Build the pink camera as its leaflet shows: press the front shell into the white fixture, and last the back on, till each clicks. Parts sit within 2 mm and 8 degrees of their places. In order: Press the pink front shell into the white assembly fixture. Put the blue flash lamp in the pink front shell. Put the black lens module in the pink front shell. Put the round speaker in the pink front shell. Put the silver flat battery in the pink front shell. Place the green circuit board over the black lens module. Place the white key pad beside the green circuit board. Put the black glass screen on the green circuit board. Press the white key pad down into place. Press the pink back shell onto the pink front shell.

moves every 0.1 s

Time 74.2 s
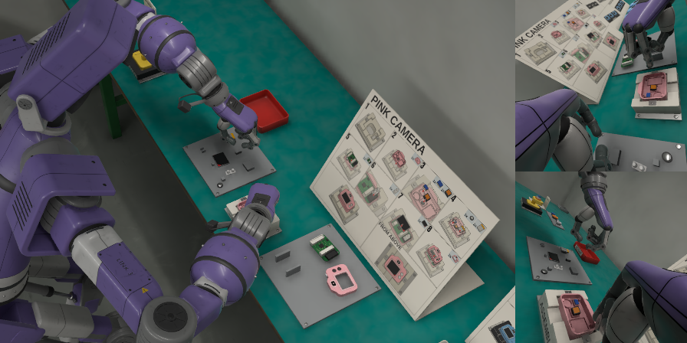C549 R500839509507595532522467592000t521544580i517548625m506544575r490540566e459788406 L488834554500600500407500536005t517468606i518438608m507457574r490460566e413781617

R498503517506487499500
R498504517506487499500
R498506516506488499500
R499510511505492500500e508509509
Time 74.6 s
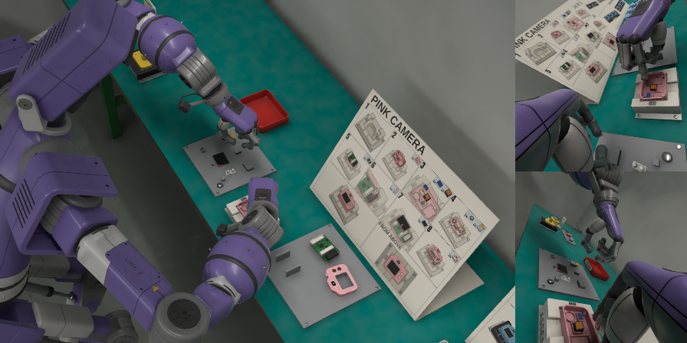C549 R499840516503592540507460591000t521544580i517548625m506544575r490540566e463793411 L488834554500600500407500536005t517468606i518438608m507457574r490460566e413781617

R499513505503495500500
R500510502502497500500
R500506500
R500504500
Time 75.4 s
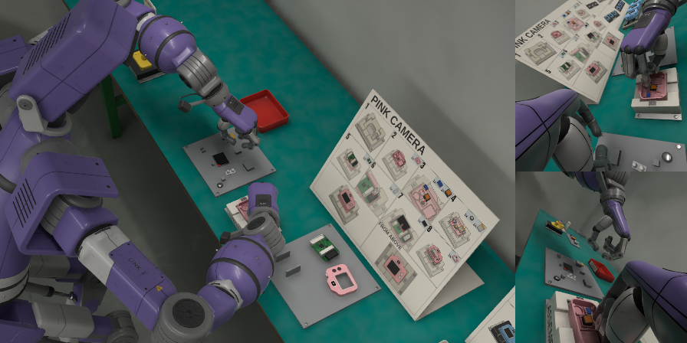C549 R498845517500590543502457590000t521544580i517548625m506544575r490540566e464796413 L488834554500600500407500536005t517468606i518438608m507457574r490460566e413782617

R498500499
R497501499
hold
hold
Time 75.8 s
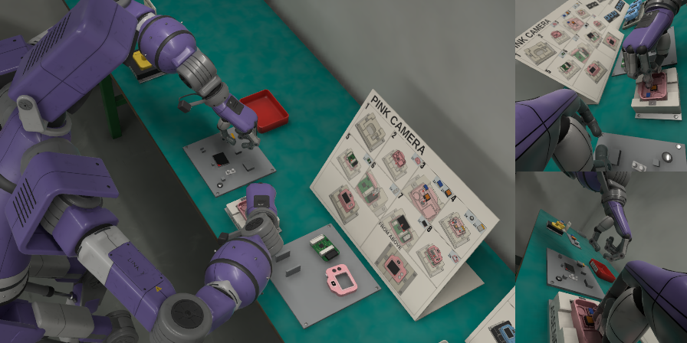C549 R497846516500590543502457590000t521544580i517548625m506544575r490540566e464795412 L488834554500600500407500536005t517468606i518438608m507457574r490460566e413782617

hold
R500500500
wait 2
R500493500
R500487499499501500500
R500487494498505500500
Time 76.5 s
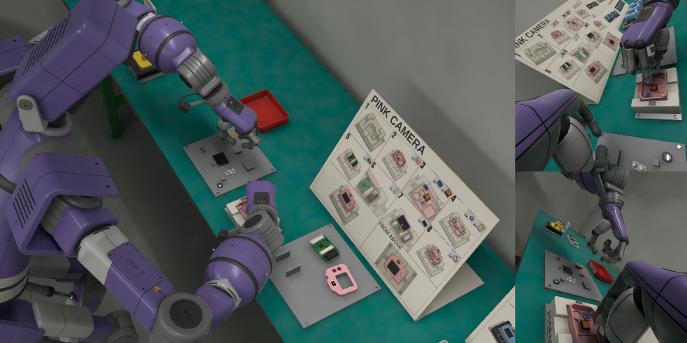C549 R497843516501591542503458591000t521544580i517548625m506544575r490540566e463794411 L488834554500600500407500536005t517468606i518438608m507457574r490460566e413782617

R501491488496509500500
R502495484494511500500
R503497483493512501500
R503497482493513501500
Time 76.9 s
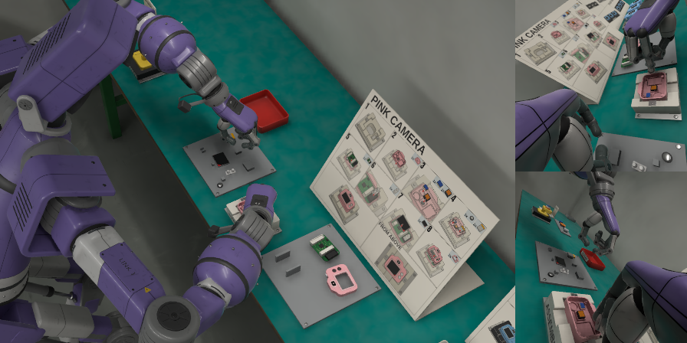C549 R498840509506594533519466592000t521544580i517548625m506544575r490540566e459789407 L488834554500600500407500536005t517468606i518438608m507457574r490460566e413782617

R503498482493513502500
R503498482494513502500
R503498482494513502500
R503499482493513503500
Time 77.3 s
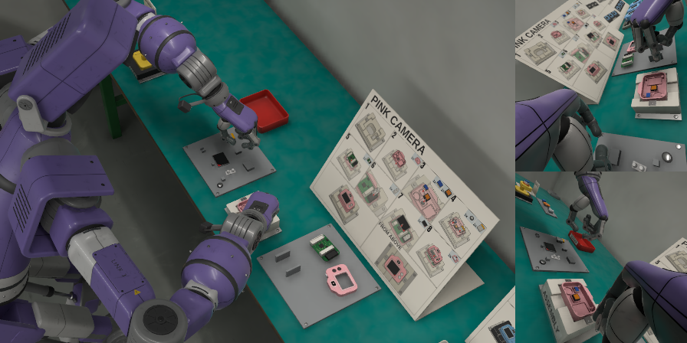C549 R500840502509597525535474590000t521544580i517548625m506544575r490540566e455785403 L488834554500600500407500536005t517468606i518438608m507457574r490460566e413782617

R504499482493514503500
R504499483494513503500
R504499482494513503500
R503499482494513503500
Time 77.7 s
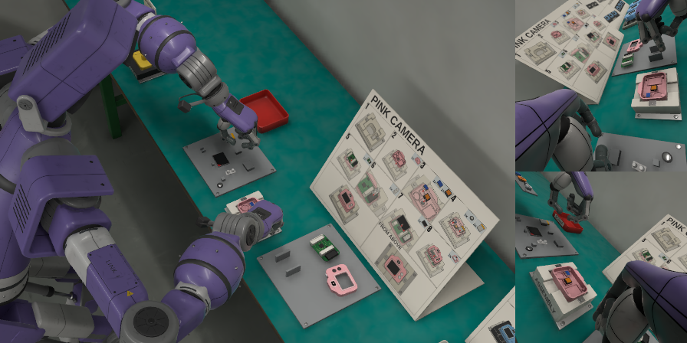C549 R501839494508599514553484584000t521544580i517548625m506544575r490540566e452783401 L488834554500600500407500536005t517468606i518438608m507457574r490460566e413782617

R504499482495513504500
R504499482495513504500
R504499482495513504500
R503499482495512505500
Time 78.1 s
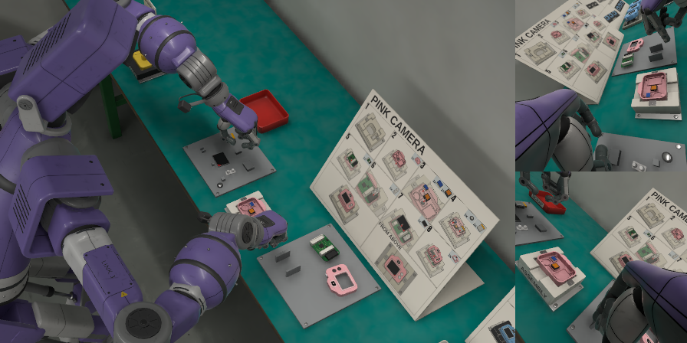C549 R503839486504600505569493573000t521544580i517548625m506544575r490540566e450781400 L488834554500600500407500536005t517468606i518438608m507457574r490460566e413782617

R503499484495511505500
R503499490497507503500
hold
hold
hold
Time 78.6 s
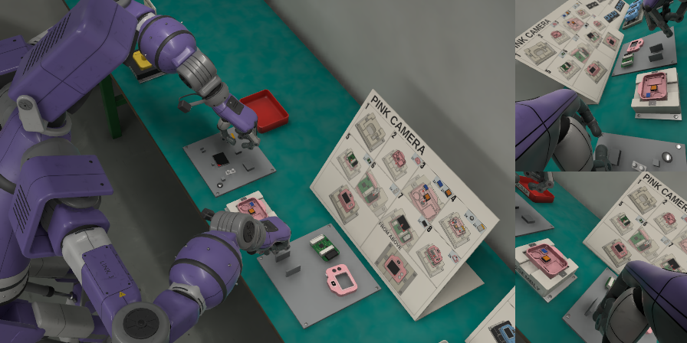C549 R503839481500600501576500565000t521544580i517548625m506544575r490540566e449781399 L488834554500600500407500536005t517468606i518438608m507457574r490460566e413782617

L494509494500503500500t500504500i500497500
L487520487500506500500
L482529482500508500500t500503500
L480533480500510500500
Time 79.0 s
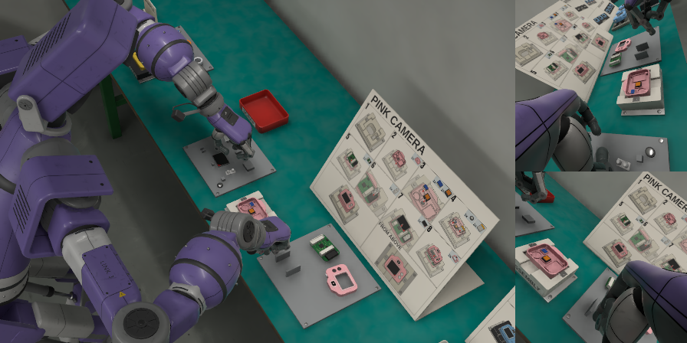C549 R503839481500600501576500565000t521544580i517548625m506544575r490540566e449781399 L484840551500600500409500541010t517471606i518436608m507457574r490460566e412786617

L484530484500509500500e501514498
L491522490500506500500
L496513495
hold
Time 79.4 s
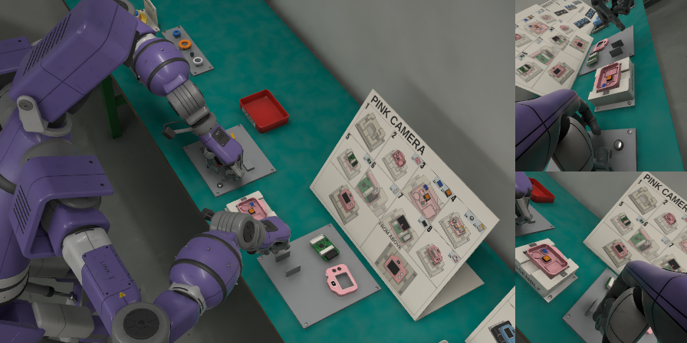C549 R503839481500600501576500565000t521544580i517548625m506544575r490540566e449781399 L479851545500600500414500551010t517471606i518435608m507457574r490460566e413791616

hold
hold
L497505495
L494510491
L495513492
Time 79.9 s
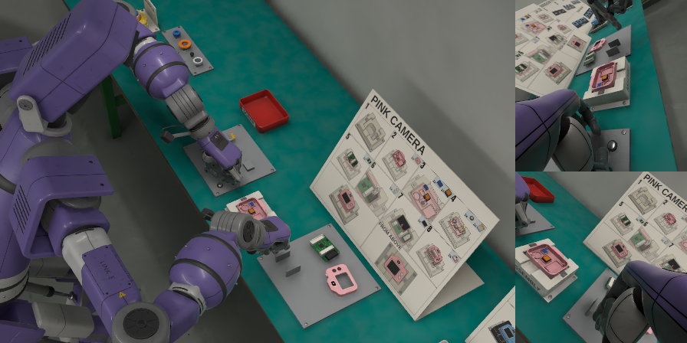C549 R503839481500600501576500565000t521544580i517548625m506544575r490540566e449781399 L477853543500600500414500551010t517471606i518435608m507457574r490460566e413793616

L498513497500501500500
hold
L500503500500500500500
hold
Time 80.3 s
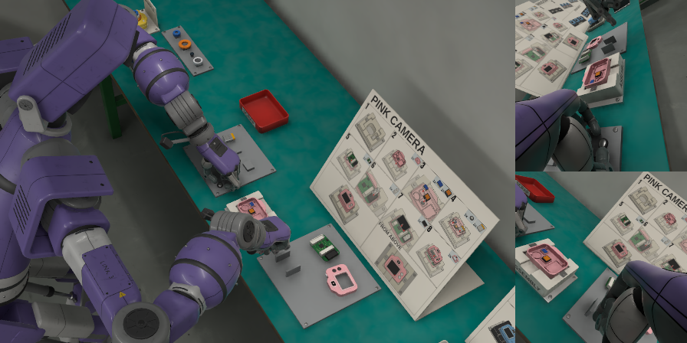C549 R503839481500600501576500565000t521544580i517548625m506544575r490540566e449781399 L477857542500600500414500552010t517471606i518435608m507457574r490460566e413795615

Lt500495500i500505500
hold
Li500505500
Li501505500
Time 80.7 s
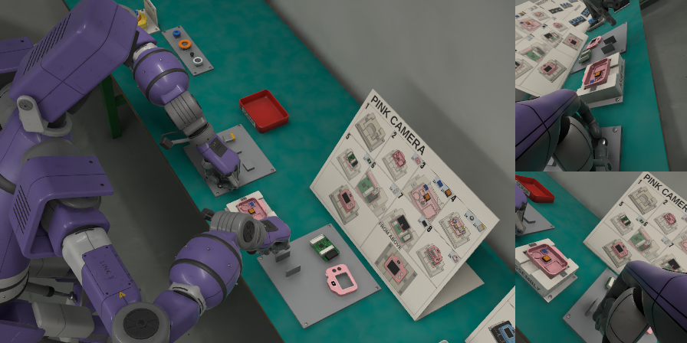C549 R503839481500600501576500565000t521544580i517548625m506544575r490540566e449781399 L477857542500600500414500551004t517467606i518440608m507457574r490460566e413795615

Lt500499500i501505500
Li500503500
Lt500501499i500501499m500500499r500500499
Lm500500498r500500498
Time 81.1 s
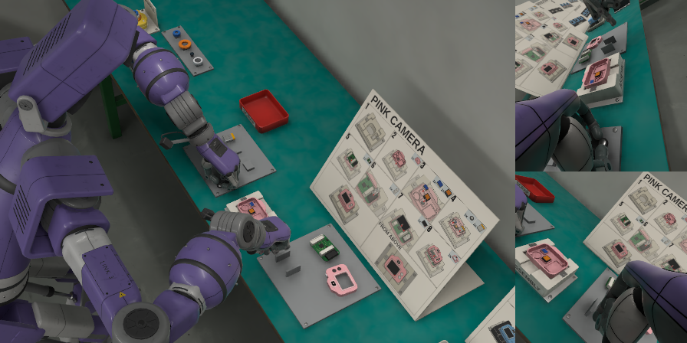C549 R503839481500600501576500565000t521544580i517548625m506544575r490540566e449781399 L477857542500600500414500551003t517467606i518442608m507457573r490460565e413795615

Lt501498499i501503499
Lm500500498r500500498
L500496500i500502499
L500489500t500498499m500500498
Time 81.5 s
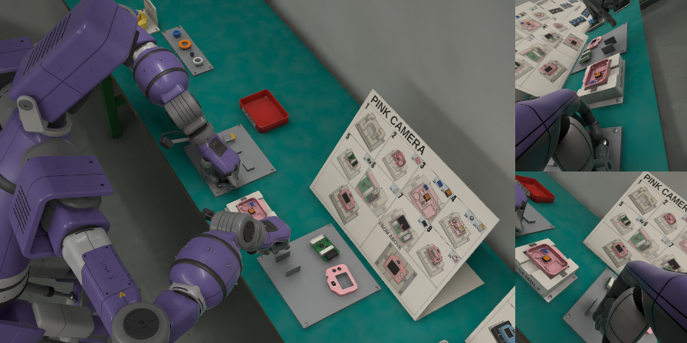C549 R503839481500600501576500565000t521544580i517548625m506544575r490540566e449781399 L477856542500600500414500551002t518467607i518443609m507457571r490460563e413795615

L500487501
L500492501
hold
hold
hold
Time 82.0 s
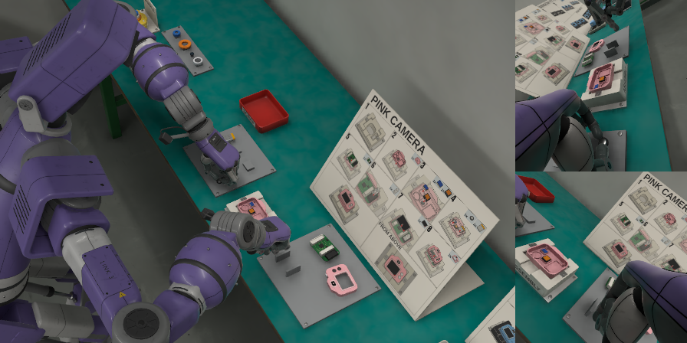C549 R503839481500600501576500565000t521544580i517548625m506544575r490540566e449781399 L477853542500600500414500551002t518467607i518442608m507457570r490460563e413793615

L503487497501503502500
L506476492502506503500
L514474482503508504500e523476484
L520482473504509505500
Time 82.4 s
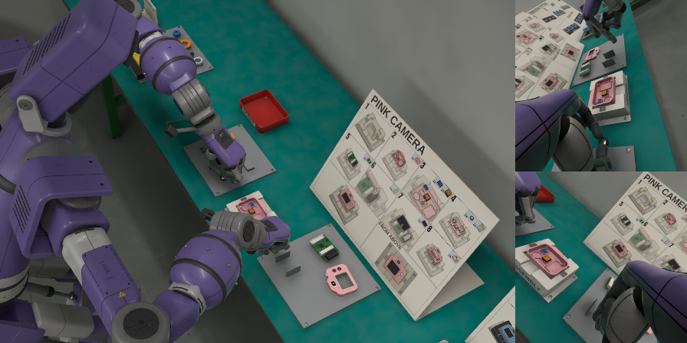C549 R503839481500600501576500565000t521544580i517548625m506544575r490540566e449781399 L480844537496600504419494559002t518467607i518442608m507457570r490460563e418787612

L525490466504509506500
L525499465504509505500
L524505467504509504500
L519509473503507503500
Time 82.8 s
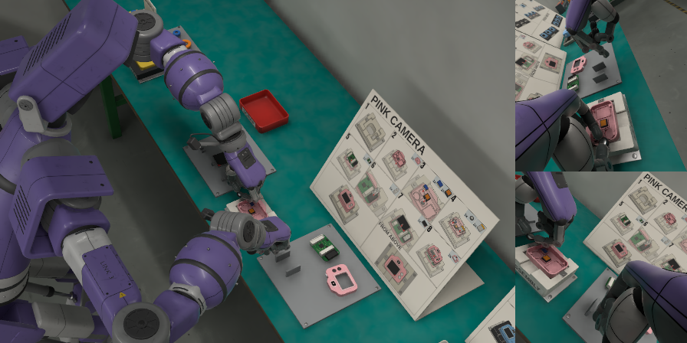C549 R503839481500600501576500565000t521544580i517548625m506544575r490540566e449781399 L489844525490599510427486567002t518467607i518442608m507457570r490460563e433785596

L512513483502505502500e514504476
L505513493501503501500
L502509499
hold
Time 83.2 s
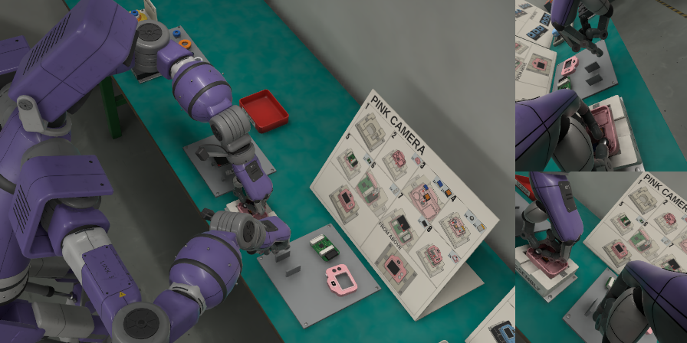C549 R503839481500600501576500565000t521544580i517548625m506544575r490540566e449781399 L493849520487598513432482571002t518467607i518442608m507457570r490460563e436787589

hold
hold
L499501499
hold
hold
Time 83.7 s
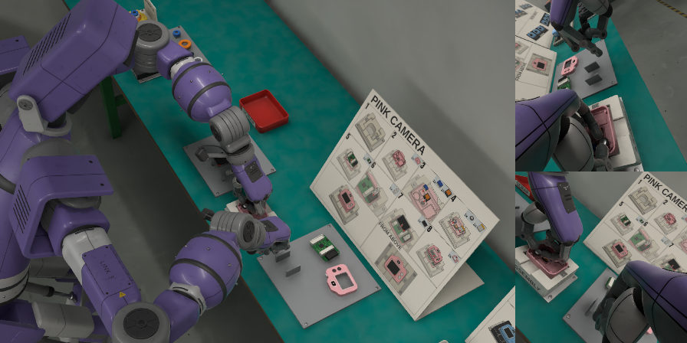C549 R503839481500600501576500565000t521544580i517548625m506544575r490540566e449781399 L492849520488598512431483571002t518467607i518442608m507457570r490460563e436787589

hold
hold
hold
hold
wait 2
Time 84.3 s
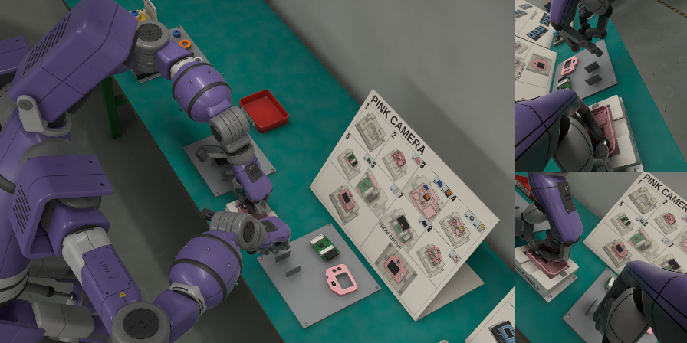C549 R503839481500600501576500565000t521544580i517548625m506544575r490540566e449781399 L492849520488598512431483571002t518467607i518442608m507457570r490460563e436787589

hold
hold
Lt499499499
Lt500499500i500501500
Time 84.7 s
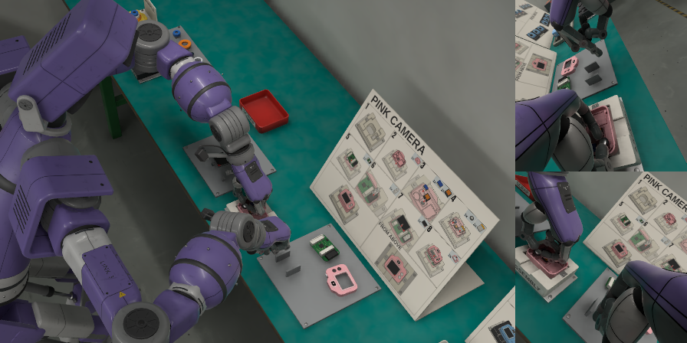C549 R503839481500600501576500565000t521544580i517548625m506544575r490540566e449781399 L492849520488598512431483571002t518467607i518442608m507457570r490460563e436787589

Lt500501500i500499500
hold
Lt500503500i499497500
hold
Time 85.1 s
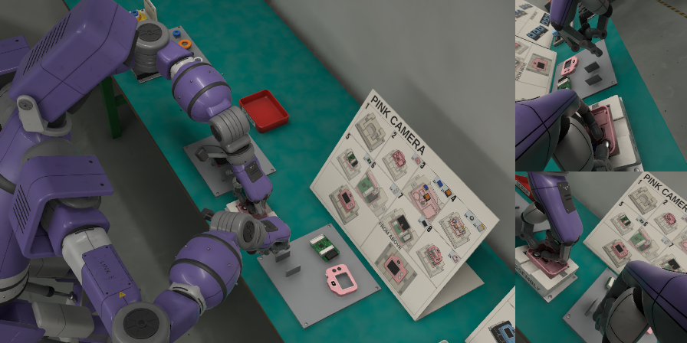C549 R503839481500600501576500565000t521544580i517548625m506544575r490540566e449781399 L492849520488598512431483571004t518468607i518441608m507457570r490460563e436787589

Lt500501500
Li500498500
hold
Li500498500
hold
L500495501
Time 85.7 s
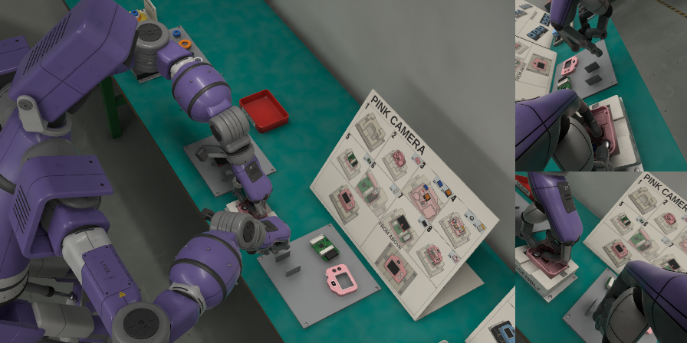C549 R503839481500600501576500565000t521544580i517548625m506544575r490540566e449781399 L492849520488598512431483571006t518469607i518439608m507457570r490460563e436787589

L500488501
L504486504m500500501r500500501
L507489507t500499500m500500503r500500502
L506494507
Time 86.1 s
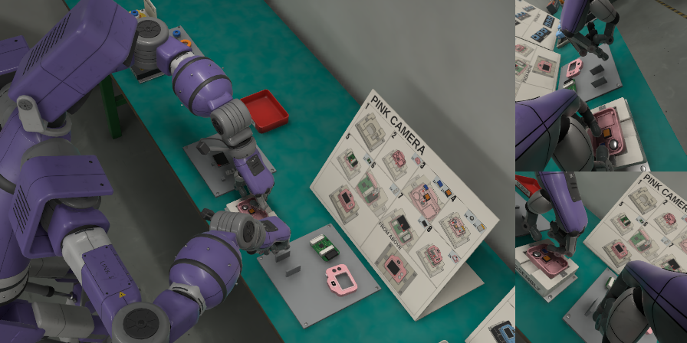C549 R503839481500600501576500565000t521544580i517548625m506544575r490540566e449781399 L494844522488598512431483571007t518469607i518438608m507457571r490460564e436785590

L503497503m500500503r500500502
hold
hold
L498495509500502499500t500502500i500498500
